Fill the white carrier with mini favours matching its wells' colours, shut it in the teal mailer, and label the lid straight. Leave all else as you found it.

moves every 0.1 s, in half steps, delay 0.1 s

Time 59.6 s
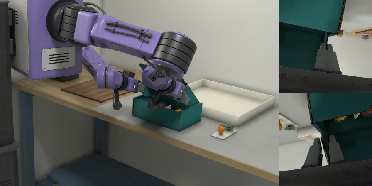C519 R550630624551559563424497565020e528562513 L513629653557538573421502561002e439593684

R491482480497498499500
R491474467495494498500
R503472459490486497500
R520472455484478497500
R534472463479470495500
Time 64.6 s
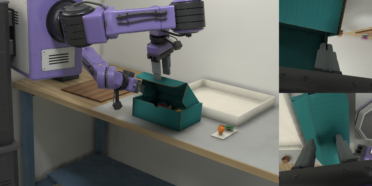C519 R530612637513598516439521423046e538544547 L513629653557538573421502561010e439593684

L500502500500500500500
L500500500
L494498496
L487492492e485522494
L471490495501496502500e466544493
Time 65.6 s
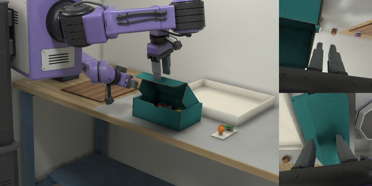C519 R530612637513598516439521423046e538544547 L504627661556542572421499561016e427599692

L517498587495536523500e473376607
L529498566494540525500e476382584
L535498551492542526500e474396564
L538496544492542526500
L539496539491542524500
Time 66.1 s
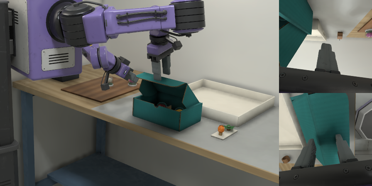C519 R530612637513598516439521423046e538544547 L509627676565555553442490581000e421575709

L538498538491540524500
L538498538493540523500
L537498534493542523500
L540498524493542523500
L541500509491542524500
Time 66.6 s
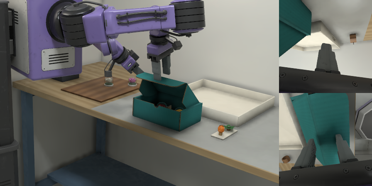C519 R530612637513598516439521423046e538544547 L517626684567568531471486595000e416563714

L544502493492542526500e518466496
L547504482492542526500
L548504475493542523500
L548506473493542523500
L548506473493542523500
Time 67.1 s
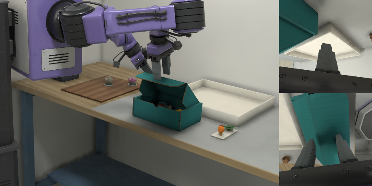C519 R530612637513598516439521423046e538544547 L526627681560580510499488599000e421557713

L548506473493542523500e553498469
L548504473493540523500e554512466
R500502500 L547506471493540523500
L551516463493538523500
L557520457495536521500
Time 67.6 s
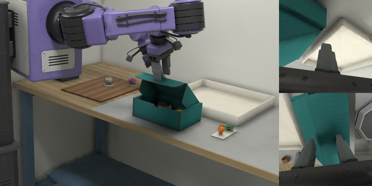C519 R530613636513598516439521423046e538544547 L536629676545589490529495596000e432557706

L561536449495532517500
L560546447496526512500
L548550454496516508500
L534548463499508504500
L517534475
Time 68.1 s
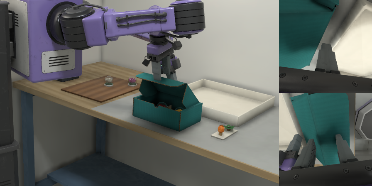C519 R530612637513598516439521423046e538545546 L548638665532593479548503588000e449567687

L506522485
L500508494500500500500
hold
L499504496
hold
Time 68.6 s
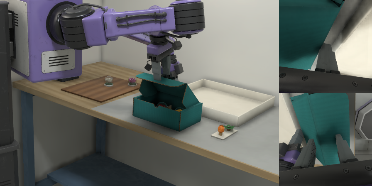C519 R530612637513598516439521423046e538545546 L549640663531593479548503588000e451568685

hold
R500506500500500500500
R499512498499500503500
R499522496
R499528496
R499530498506500494500
R502530499514500487500
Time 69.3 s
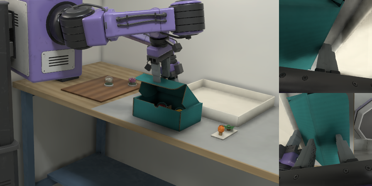C519 R529616636512598515439519423047e538546546 L549640663531593480548503588000e451568685

R503532503525500481500
R506532504528500478500
R507534508528500478500
R508536510523500481500e500532483
R510538511519500487500e501532489
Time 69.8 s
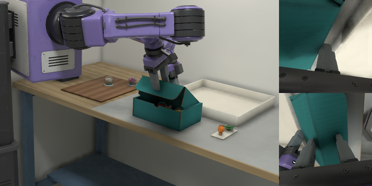C519 R530622636525592530443539428047e538551541 L549640663531593480548503588000e451568685

R510538509513500489500e502532493
R506538506515500488500
R503536501518500485500
R496536495517500488500
R492536490512500492507
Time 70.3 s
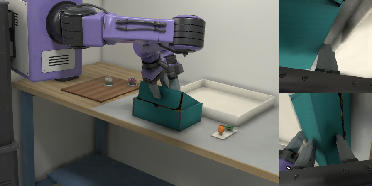C519 R531629638532586540447552433047e538557539 L549640663531593480548503588000e451568685

R491536486497500503500
R488538485483500512500
R488538485473500520500
R492538488470500523500
R495530491475500519500
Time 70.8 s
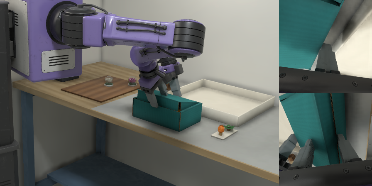C519 R529636635528589535444545430054e539557542 L549640663531593479548503588000e451568685

R496524495482500515500
hold
hold
hold
hold
